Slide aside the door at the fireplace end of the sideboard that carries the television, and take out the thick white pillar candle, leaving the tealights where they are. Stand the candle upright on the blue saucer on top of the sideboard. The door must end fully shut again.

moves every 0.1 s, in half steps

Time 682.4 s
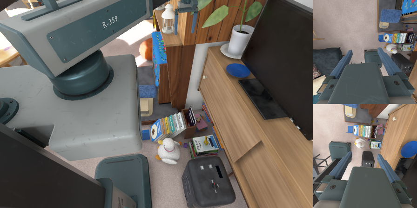C551 R531596448500600500599500511080e516533427 L343596497500600500599500511080e345533472

R498496498500500500474 L498496498
R500496498500504500500
R501496496500512500500
R503496496502520500500
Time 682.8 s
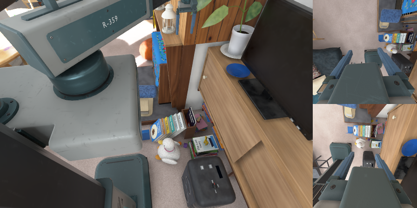C551 R531596448500600500600500506059e516533427 L343596497500600500599500511080e345533472

R504496499502526500500
R508496501504532499500
R511496506504536499500
R513496508506538499500
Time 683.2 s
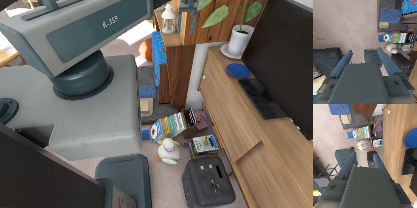C551 R532596449500600502599500486054e518533427 L343596497500600500599500511080e345533472

R516496511509538498500
R520496514509536496500
R525494517511536496500
R531494520511536494500
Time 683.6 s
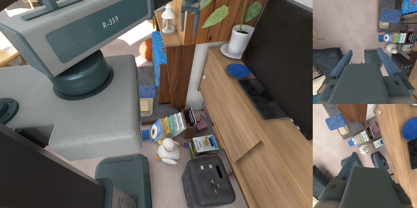C551 R538596453505599509590500457054e520533427 L343596497500600500599500511080e345533472

R533492520513536494500
R537492521514536492500
R541490520514536490500
R545488519514534488500
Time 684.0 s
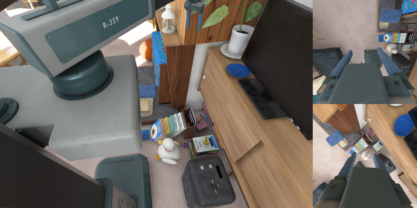C551 R545595457512598515578500437054e522533427 L343596497500600500599500511080e345533472

R550486517513532486500
R556484514513532484500
R559482511513532482500
R562480507513532482500
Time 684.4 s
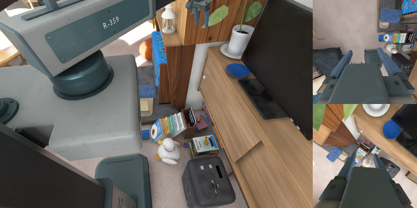C551 R558592461529594520559500419054e524533428 L343596497500600500599500511080e345533472

R562478505514532480500
R565474502512532480500
R566472496510530477500
R567470492510530477500
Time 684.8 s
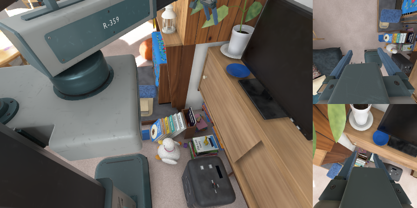C551 R572588462546587519539500408054e527533429 L343596497500600500599500511080e345533472

R563468487508528477500
R557468486506526477500
R552468485506522479500
R546470484506520481500
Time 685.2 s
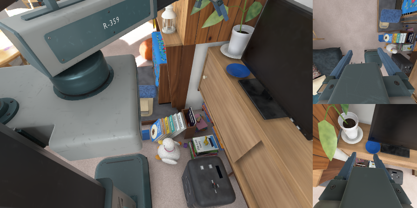C551 R583583460560579514523500403054e529533431 L343596497500600500599500511080e345533472

R540472483503518482500
R532476483503514486500
R523478486502510488500
R514484488499508492500
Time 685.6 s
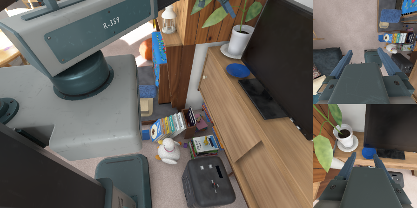C551 R590578457570571509512500401054e531533431 L343596497500600500599500511080e345533472

R505490493
hold
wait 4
R497496495
hold
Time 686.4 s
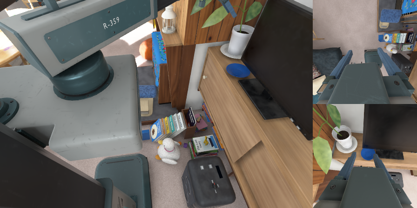C551 R591578457570571507511499401054e531533432 L343596497500600500599500511080e345533472

hold
hold
L498498498
R498502498e500506500 L498504498e500506500
R498512498e500516500 L498512498e500516500
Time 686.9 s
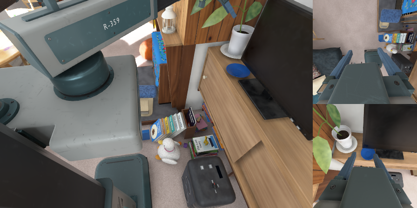C551 R591578456570571507511499401054e531534432 L343596497500600500599500511080e345534472

R498522498e500526500 L498524498e500526500
R498530498e500536500 L498532498e500536500
R498538498e500540498 L498540498e500540500
R498548498e504544501 L498548498e500544500
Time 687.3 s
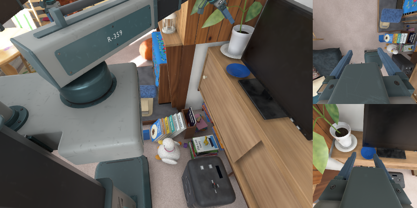C551 R591585456570571507511499401054e531540432 L343603497500600500599500511080e345540472

R498554498e506546501 L498556498e500546500
R499552496e506546501 L498556498e500546500
R499550496501500496500e502546498 L498556498e500546500
R498548498e500546500 L498556498e500546500
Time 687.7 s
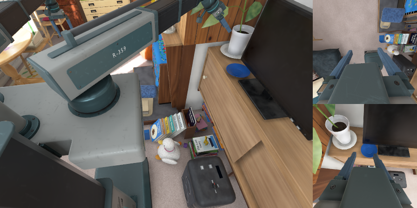C551 R591596456569572507511499401054e532551432 L343613497500600500599500511080e345551472

R498546498e500546500 L498554498e500546500
R498550498e502546500 L500556498e500546500
R498550498e502546500 L500556498e500546500
R500550498e502546500 L498556498e500546500
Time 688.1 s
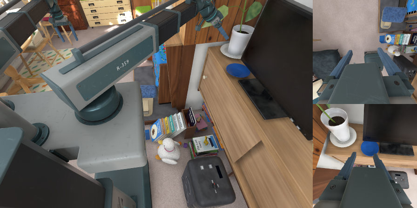C551 R591607456569572507511499401054e532560432 L343625497500600500599500511080e345560472

R498548498e502546500 L498556498e500546500
R498548498e500546500 L498556498e500546500
R498548498e500546500 L498556498e500546500
R498548498e502546500 L498556498e500546500
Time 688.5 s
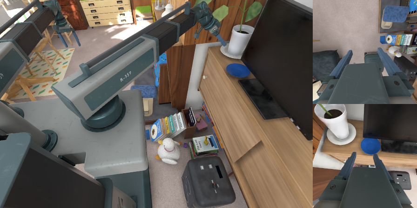C551 R591617456569572507511499401054e532570432 L343635497500600500599500511080e345570472

R498548498e500546500 L498554498e500546500
R498548498e502546500 L498556498e500546500
R498550498e502546500 L498556498e500546500
R498548498e502546500 L498556498e500546500
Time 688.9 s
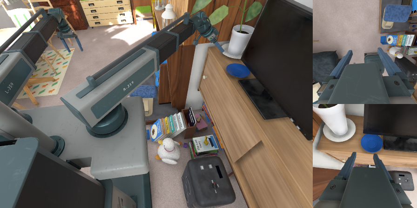C551 R591627456569572507511499401054e532580432 L343645497500600500599500511080e345580472

R498550498e502546500 L498556498e500546500
R498548498e502546500 L498556498e500546500
R498550498e502546500 L500556498e500546500
R498546498e500546500 L500554498e500546500
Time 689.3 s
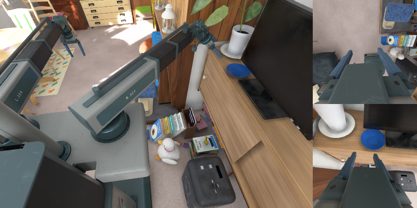C551 R591637456569572507511499401054e532590432 L343655497500600500599500511080e345590472

R498540498e498546500 L500548498e500546500
R498530498e494540499 L498538498e500540500
R498520498e498526500 L498524498e500526500
L498508498
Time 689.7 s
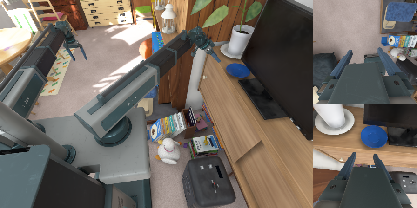C551 R591644456571570508511499401054e531599431 L343662497500600500599500511080e345599472

R498498498
L498496498
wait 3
R500500498 L498500498
R500508498e500510500 L498508498e500510500
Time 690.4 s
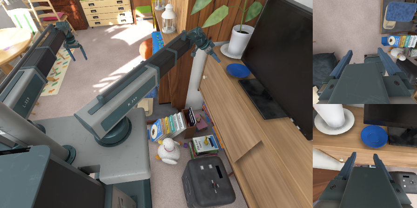C551 R591644456571570508511499401054e531599432 L343662496500600500599500511080e345599472

R498516498e500520500 L498516498e500520500
R498524498e500528500 L500524498e500528500
R498530498e500534500 L500532498e500534500
R498538498e500540500 L500538498e500540500
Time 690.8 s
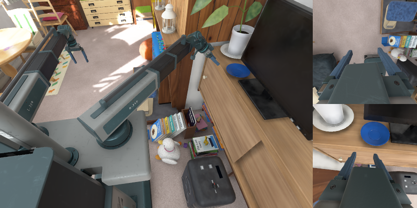C551 R591649456571570508511499401054e531605432 L343668496500600500599500511080e345605472

R498544498e502544500 L498544500e500544500
R498550498e504546501 L498550500e500546502
R500554498e506546501 L498556498e500546500
R500552498e504546501 L498554498e500546500
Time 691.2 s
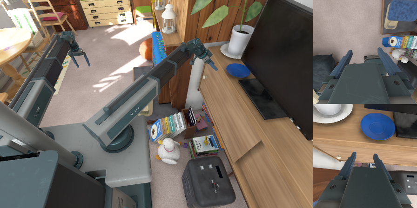C551 R591661456569572507511499401054e531614432 L343679496500600500599500511080e345614472

R498550498e502546500 L498556498e500546500
R498550498e502546500 L498556498e500546500
R498548498e502546500 L498556498e500546500
R500548498e500546500 L500554498e500546500
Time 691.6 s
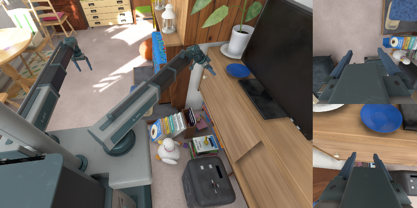C551 R591671456569572507511499401054e532624432 L343689496500600500599500511080e345624472

R498546500e500546500 L500554498e500546500
R498548500e500546500 L500554498e500546500
R498548498e500546500 L498554500e500546502
R498548498e502546500 L498556500e500546502
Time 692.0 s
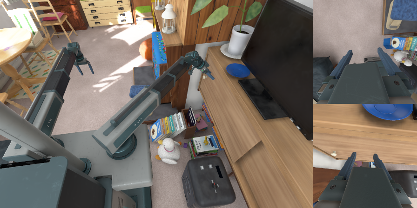C551 R591680456569572507511499401054e531634432 L343697496500600500599500511080e345634472

R498548498e502546500 L498556498e500546500
R498550498e502546500 L498556498e500546500
R500550498e504546501 L498556498e500546500
R500550498e502546500 L500556498e500546500
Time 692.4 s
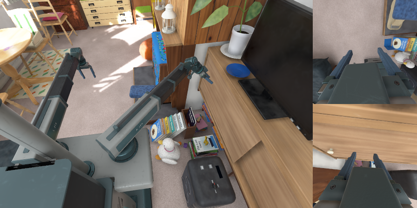C551 R591691456569572507511499401054e532644432 L343709496500600500599500511080e345644472

R498550500e502546500 L500556498e500546500
R498548498e500546500 L500556500e500546500
R498548498e500546500 L498556500e500546502
R500548498e500546500 L498554498e500546500
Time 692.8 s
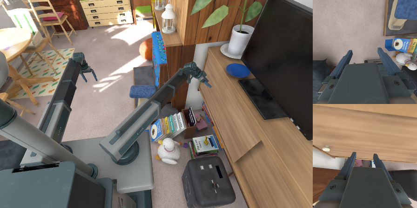C551 R591701456569572507511499401054e531654432 L343719497500600500599500511080e345654472

R500550500e502546500 L498556498e500546500
R498548500e500546500 L500554498e500546500
R498548498e500546500 L500554500e500546500
R498548498e502546500 L500556500e500546500
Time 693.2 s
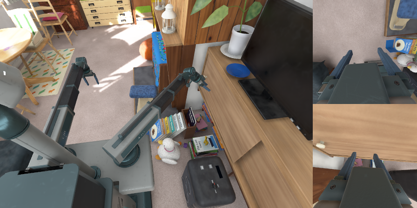C551 R591711456569572507511499401054e531664432 L343729497500600500599500511080e345664472

R500548498e502546500 L498554498e500546500
R500550500e502546500 L498556498e500546500
R498548498e502546500 L498556498e500546500
R498548498e500546500 L500554500e500546500
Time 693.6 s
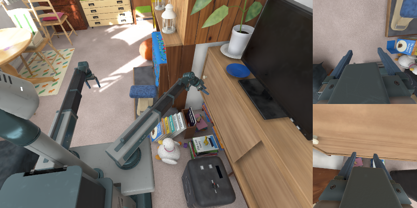C551 R591721456569572507511499401054e532674432 L343739496500600500599500511080e345674472

R498544498e498546500 L500550498e500546500
R500536500e496546499 L500544498e500546500
R498528500e496538499 L498534498e500538500
R498518500e498524500 L498520500e500524502
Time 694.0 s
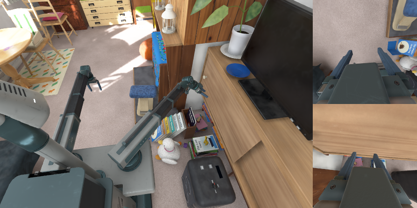C551 R591728456571570508511500401054e531684432 L343747496500600500599500511080e345684472

R498508498e500512500 L498508500e500512502
hold
hold
hold
R498498520
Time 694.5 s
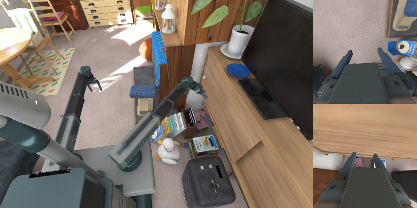C551 R591730456571570508511499401054e531685432 L343748496500600500599500511080e345685472

R498498544
R498498567
R496498579
R496498591502500500500
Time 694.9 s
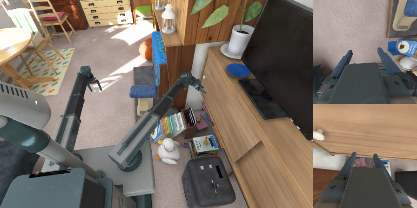C551 R590730471570571508511499401054e531685443 L343748496500600500599500511080e345685472

R496498601
R497498603500500500500
R495498603
R497498595500500502500
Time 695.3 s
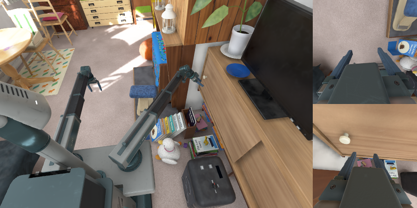C551 R589730493570571507511499401054e532685464 L343748496500600500599500511080e345685472

R503498586
R518496568
R531496552
R539496530
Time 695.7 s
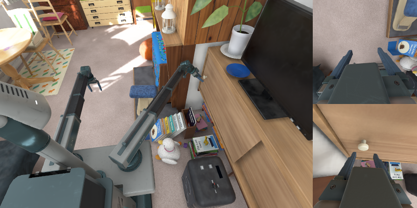C551 R594731507569572507511499401054e536685479 L343748496500600500599500511080e345685472

R542496514
R536494505
R528494501
R514494499
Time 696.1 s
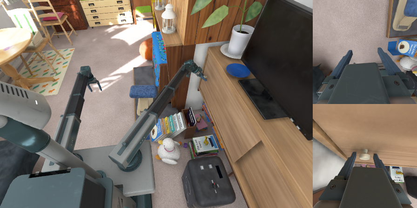C551 R601731508569572507511499401054e543685482 L343748496500600500599500511080e345685472

hold
R498494500
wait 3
R500496500
hold
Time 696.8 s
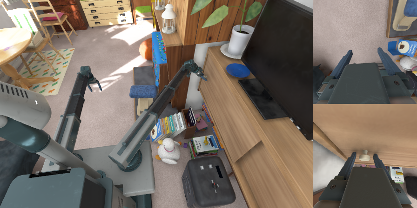C551 R601731508569572507511500401054e544685482 L343748496500600500599500511080e345685472

R500494500
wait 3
R498496498500500500460
R498496498500500500460
R500494498500500500460
hold
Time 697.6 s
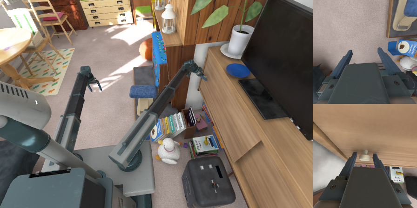C551 R601731508569572507511499401050e544685482 L343748496500600500599500511080e345685472

R500494500500500500460
R498496498500500500468
hold
hold
R500494490
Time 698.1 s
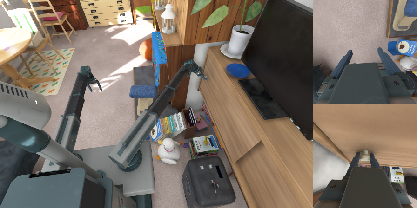C551 R601731508569572507511499401032e544685482 L343748496500600500599500511080e345685472

R500494476
R504496456
R505496440
R506496424
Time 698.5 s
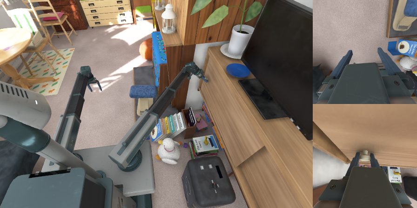C551 R602731499569572508511500401032e544685475 L343748496500600500599500511080e345685472

R509496408
R509496396
R510496390
R511496386
